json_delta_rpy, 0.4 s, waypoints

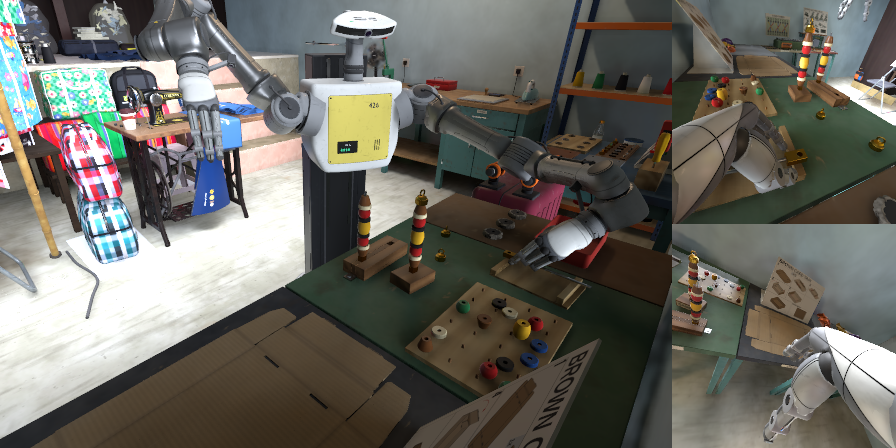R 423 -473 1079, 0 0 -100, 100 0 0, 104, tips 9 -10 133, 25 112 135, 7 113 135, -11 113 131. L 684 177 828, -58 -24 -78, -38 93 0, 18, tips 15 -26 134, 17 -75 135, 7 -47 80, -11 -44 72. Base. Camera 1283 -510 1305, -84 31 -44, 34 94 1

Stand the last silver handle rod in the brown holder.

{"right": {"position": {"x": 0.6, "y": 0.2, "z": -0.2}, "rotation": {"roll": 0.0, "pitch": -0.1, "yaw": 0.0}}, "left": {"rotation": {"roll": 0.5, "pitch": 0.0, "yaw": 0.0}, "grip": 0.08, "thumb": {"thumb_x": 1.6, "thumb_y": -7.6, "thumb_z": 0.0}, "index": {"index_x": 0.1, "index_y": 7.2, "index_z": 0.1}, "middle": {"middle_x": 0.5, "middle_y": -0.3, "middle_z": -0.6}, "ring": {"ring_x": 0.0, "ring_y": -0.2, "ring_z": 0.0}}, "base": {"forward": -0.2, "left": 0.3, "turn_left": 0.0}}
